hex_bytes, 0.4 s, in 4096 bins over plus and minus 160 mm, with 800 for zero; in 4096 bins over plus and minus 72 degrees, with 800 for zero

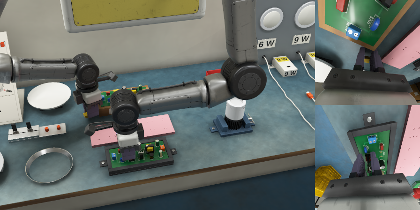R -89 832 790, 0 100 0, -23 0 97, 19. L -225 853 1001, 0 100 0, 52 0 -85, 17. Base. Camera 1703, 0 64 77, 100 0 0

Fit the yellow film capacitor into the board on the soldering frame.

81D83D6FB73789971FCD27D298153270A845717FFF800800800
